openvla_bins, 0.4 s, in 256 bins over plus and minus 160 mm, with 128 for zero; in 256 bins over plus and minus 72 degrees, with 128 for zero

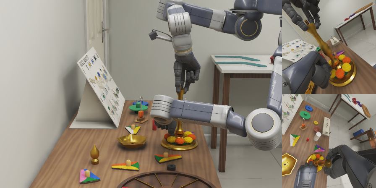R 136 -17 1459, -11 99 3, 44 2 90, 24, tips 15 28 124, 23 66 125, 6 66 125, -10 40 65, -21 39 59. L 107 140 1478, 14 80 59, 0 59 -81, 0, tips 21 -44 80, 17 -50 125, 6 -44 74, -10 -40 66, -22 -39 60. Base. Camera 1330, 0 -97 -25

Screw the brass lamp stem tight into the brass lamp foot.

127 128 128 128 164 137 21 129 133 125 128 124 126 128 124 126 128 128 126 128 129 126 128 128 128 128 128 128 0 128 128 128 128 128 128 128 128 128 128 128 128 128 128 128 128 128 128
